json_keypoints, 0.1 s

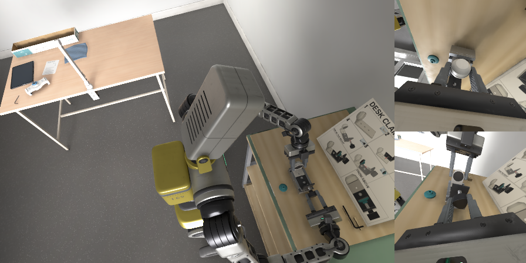R 451 -134 73, 7 97 -23, 89 4 45, 31. L 446 -2 77, 2 -42 -91, 100 4 0, 44. Base. Camera 42 -331 1106, 0 52 -86, 97 -20 -11
{"right": {"points": [442.0, -250.9, 100.7, 428.0, -135.4, 61.7, 473.5, -133.4, 84.9]}, "left": {"points": [443.6, 48.4, 186.3, 477.5, -0.7, 77.4, 414.0, -3.5, 77.5]}, "base": [0.0, 0.0, 0.000]}

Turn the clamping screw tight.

{"right": {"points": [458.9, -249.4, 104.9, 441.5, -134.2, 74.3, 461.6, -133.3, 73.0]}, "left": {"points": [444.2, 48.2, 186.5, 472.6, -1.2, 77.6, 419.4, -3.2, 77.7]}, "base": [0.2, 0.0, 0.001]}
